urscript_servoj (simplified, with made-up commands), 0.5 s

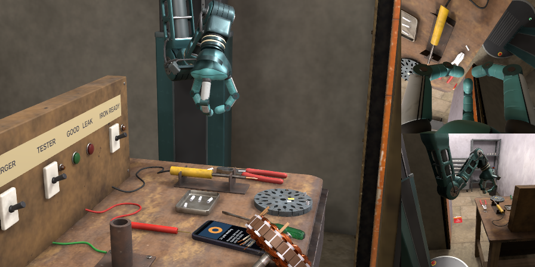R joints -43 3 129 -26 -100 -149, 347 185 147, 0 0 -100, -100 0 0, 17, tips 0 -17 137, 14 8 136, -14 8 136. Torso joints 692. Camera 1636 536 494, -92 -27 -28, -28 96 0
servoj([-0.7524, 0.0521, 2.2576, -0.4607, -1.7416, -2.6009])
rq_move(226)
set_thumb([0.000, -0.017, 0.137])
set_index([0.014, 0.008, 0.136])
set_middle([-0.014, 0.008, 0.136])
set_torso([0.692])

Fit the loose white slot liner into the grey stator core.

servoj([-0.7528, 0.0587, 2.2650, -0.4623, -1.7544, -2.6071])
set_index([0.014, 0.008, 0.137])
set_middle([-0.015, 0.008, 0.136])
set_torso([0.639])
